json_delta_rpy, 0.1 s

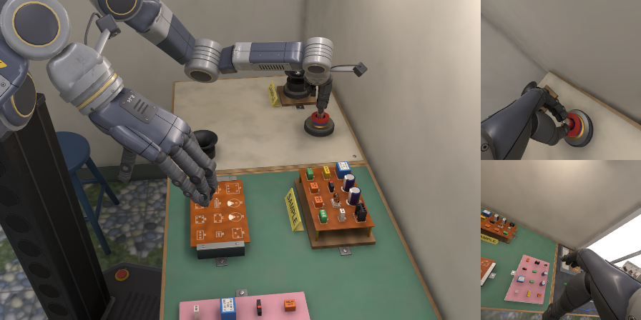R 356 -262 377, 0 0 -100, 100 0 0, 96, tips 15 -12 123, 21 106 124, 4 106 125, -13 107 122, -28 104 102. L 533 427 81, 0 0 -100, -3 -100 0, 10, tips 15 -32 124, 24 -57 126, 7 -58 126, -10 -40 66, -21 -39 59. Base. Camera 555 -681 777, -18 75 -63, 98 21 -2

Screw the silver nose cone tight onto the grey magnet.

{"left": {"rotation": {"roll": -0.1, "pitch": -0.2, "yaw": -0.4}, "grip": 0.07, "thumb": {"thumb_x": 0.1, "thumb_y": -4.6, "thumb_z": -0.9}, "middle": {"middle_x": -0.4, "middle_y": 1.6, "middle_z": -0.8}}}
